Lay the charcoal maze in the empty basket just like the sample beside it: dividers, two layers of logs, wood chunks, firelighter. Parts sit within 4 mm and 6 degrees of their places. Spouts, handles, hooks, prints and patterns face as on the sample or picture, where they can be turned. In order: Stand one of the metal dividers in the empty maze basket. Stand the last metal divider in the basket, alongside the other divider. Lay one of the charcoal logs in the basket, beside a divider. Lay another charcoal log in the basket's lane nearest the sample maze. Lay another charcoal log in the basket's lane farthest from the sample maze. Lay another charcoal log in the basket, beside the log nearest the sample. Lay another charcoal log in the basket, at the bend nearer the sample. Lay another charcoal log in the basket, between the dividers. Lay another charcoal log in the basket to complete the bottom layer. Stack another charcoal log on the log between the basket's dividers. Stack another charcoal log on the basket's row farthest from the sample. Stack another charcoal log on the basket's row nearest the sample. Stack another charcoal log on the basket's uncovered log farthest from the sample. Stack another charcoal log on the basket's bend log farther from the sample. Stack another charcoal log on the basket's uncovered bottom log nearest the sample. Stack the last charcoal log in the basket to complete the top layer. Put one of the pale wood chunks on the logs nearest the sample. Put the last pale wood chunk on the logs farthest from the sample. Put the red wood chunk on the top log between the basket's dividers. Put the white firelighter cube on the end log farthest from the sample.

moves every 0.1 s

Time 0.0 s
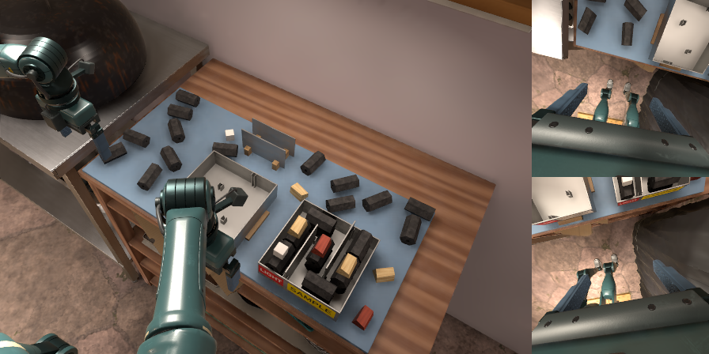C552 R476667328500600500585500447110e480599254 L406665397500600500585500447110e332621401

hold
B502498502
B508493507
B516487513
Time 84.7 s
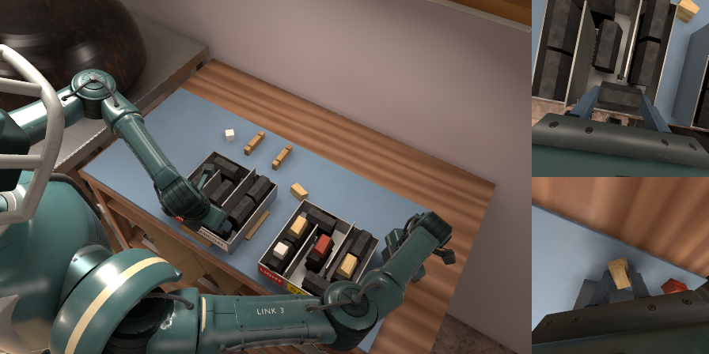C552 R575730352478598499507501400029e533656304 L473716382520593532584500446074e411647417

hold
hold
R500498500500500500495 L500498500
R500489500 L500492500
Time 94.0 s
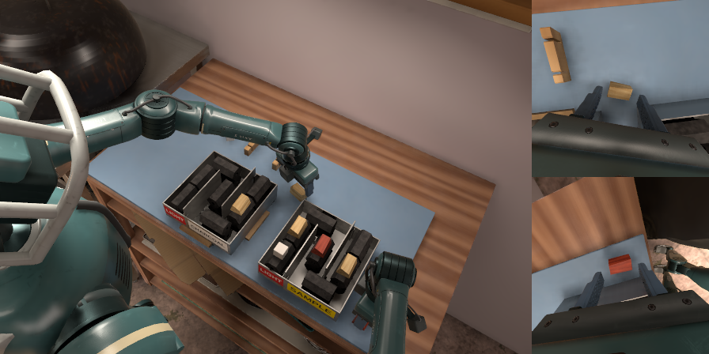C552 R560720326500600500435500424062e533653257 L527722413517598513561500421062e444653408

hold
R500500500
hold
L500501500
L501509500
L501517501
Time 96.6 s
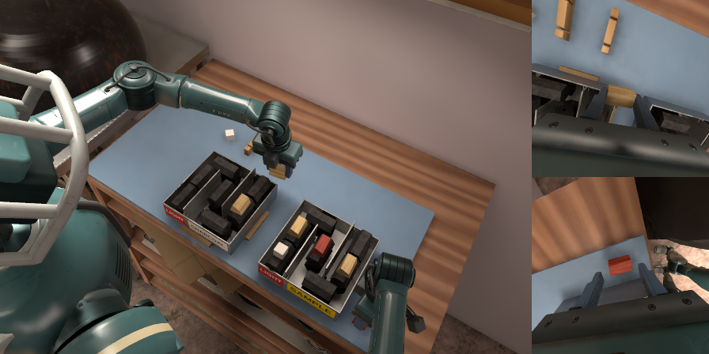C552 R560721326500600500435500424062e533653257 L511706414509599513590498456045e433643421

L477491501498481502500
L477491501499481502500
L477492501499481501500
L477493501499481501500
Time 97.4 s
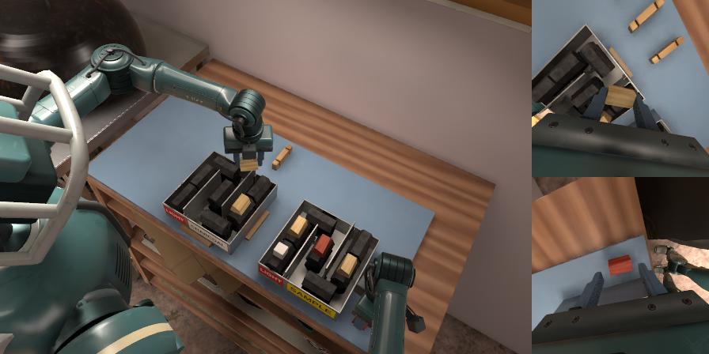C552 R560721326500600500435500424062e533653257 L491700414498599513599500512045e421640430

L477496501501481501500
L476497501501480502500
L477498501501481502500
L477498501501481501500
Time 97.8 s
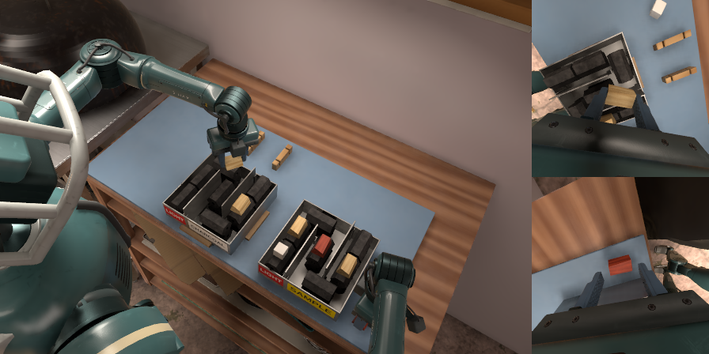C552 R560721326500600500435500424062e533653257 L481699414493599513592501540045e414639433

L477498501501481501500
L477499501501481501500
L477500501502481502500
L477501501502481502500
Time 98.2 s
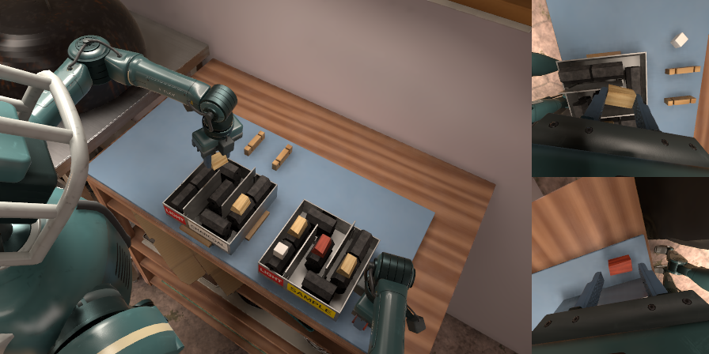C552 R560721326500600500435500424062e533653257 L471698415488599512577501564045e408639435

L477504501503481501500
L478506501503482501500
L483508501502486501500
L489509500501491501500
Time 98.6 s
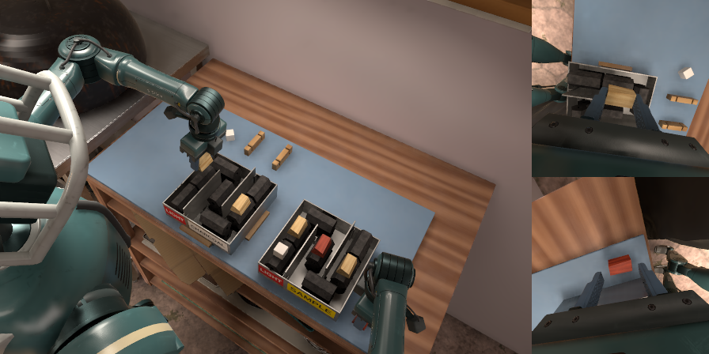C552 R560721326500600500435500424062e533653257 L463700415484598512559500581045e402640437

L495507500500496501500
hold
hold
hold
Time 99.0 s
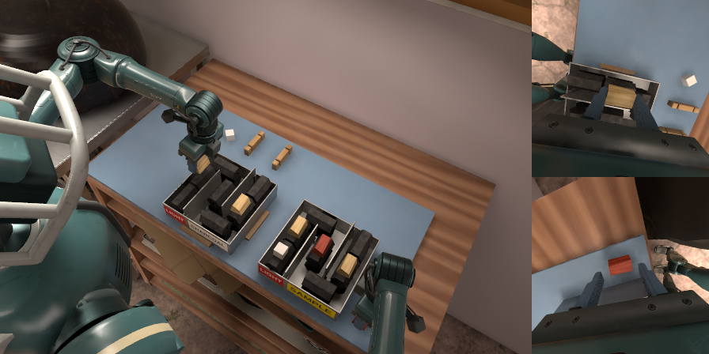C552 R560721326500600500435500424062e533653257 L460702415482598511554500584045e401641437

R500509500 L500511500
R500517500 L499522500
R500519500e500503503 L499522500
R501514500 L500515501
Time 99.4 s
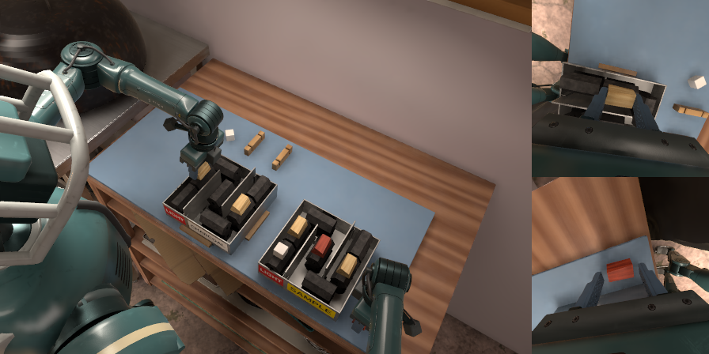C552 R560728326500600500435500424062e533655258 L460710415482598511555500584045e401644437

R500509500 L500510500
R500506500500500500480 L500505500501500500510
R500503500
R500502500 L500500500500500500500
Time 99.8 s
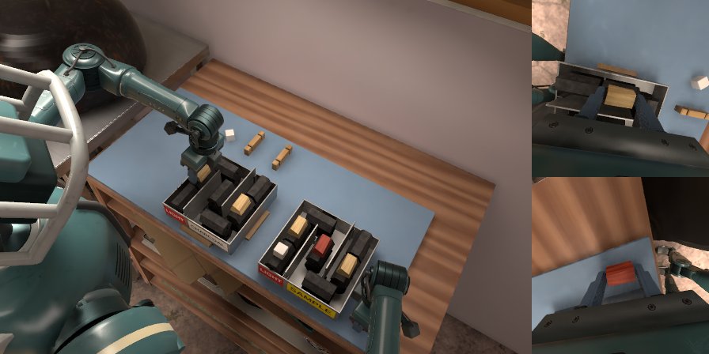C552 R560730326500600500435500424051e533655259 L460712415482598512555499584055e402645437

hold
R500500500500500500495 L500499500
L500492500
R500498500 L500484501
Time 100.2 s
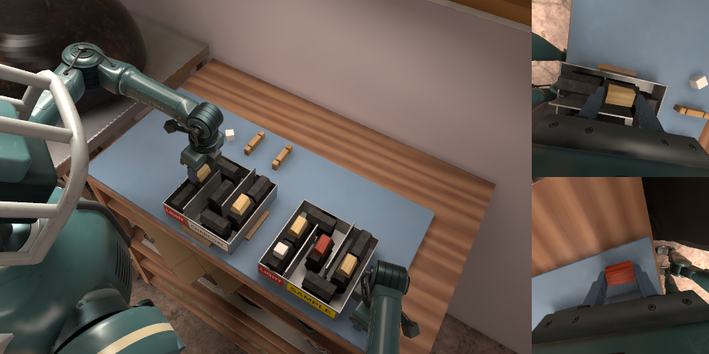C552 R560730326500600500435500424045e533655259 L460710415482598512555500584055e402645437

R500488500 L501475502
R499475500 L501472504499502500486e498483502
R496461503 L503481511498506499500e496488502
R492453507500499501500 L506494519497509499500
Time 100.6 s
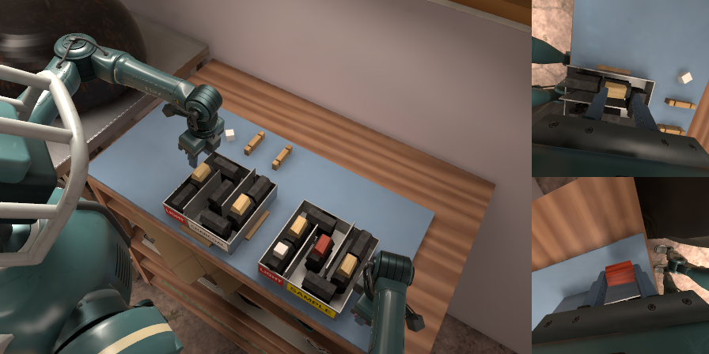C552 R559717326500600500436500424045e533652257 L461700418484598511559501580041e400639437

R486452514 L508502524497511499500
R479457519500499500500 L508506525497511499500
R473465525 L508507524497511498500
R469470529500499500500 L508508524497511498500
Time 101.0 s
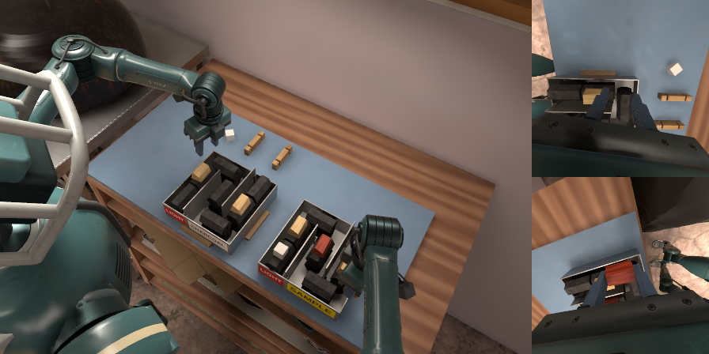C552 R551701334500600500437500423045e534646261 L464702428487599509570503571041e398641438

R465477532 L508509524497511498500
R463482534500498501500 L508510524497512498500
R462488535 L508510524497512498500
R461492535500499500500e501496537 L508510524498511498500
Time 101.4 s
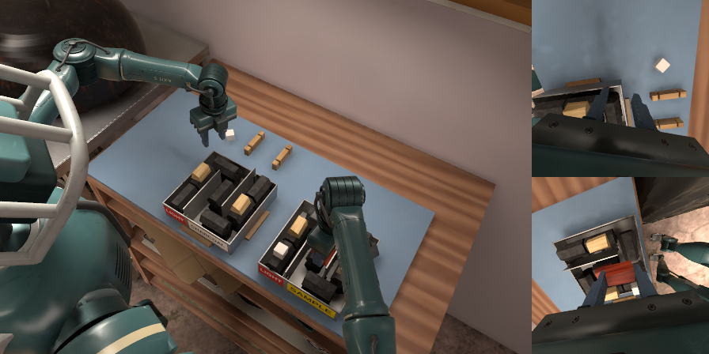C552 R535693348499600500438500421045e536645273 L467706438491599506582504558041e398643438

R461495536500499500500e499496539 L508510524498511498500
R461497536500498500500e497498540 L508511524498512498500
R461500536e495499540 L508513524498512498500
R462501535500499500500 L508512524498511498500
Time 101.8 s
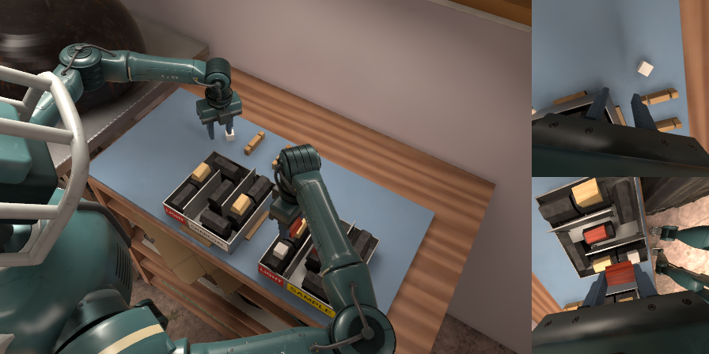C552 R516692365500600499440499420045e534644291 L471712450495600504591503541041e400646437

R461502536501498500500 L508512524498511498500
R461504536 L508513524498511497500
R461507535500499501500 L508516524498512497500
R462508535500499500500 L507517522499511498500
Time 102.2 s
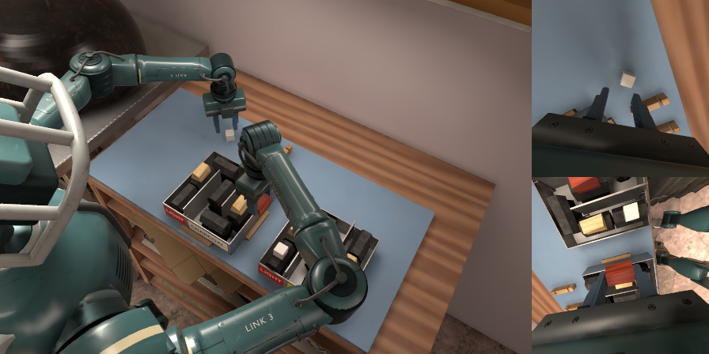C552 R499694380499600499442499419045e528644310 L474718461499600501597501524041e405649436

R462509535501498500500 L505516516500508499500
R462510535 L503511510500505499500
R462512534500499500500 L502506504
R464512533500499500500
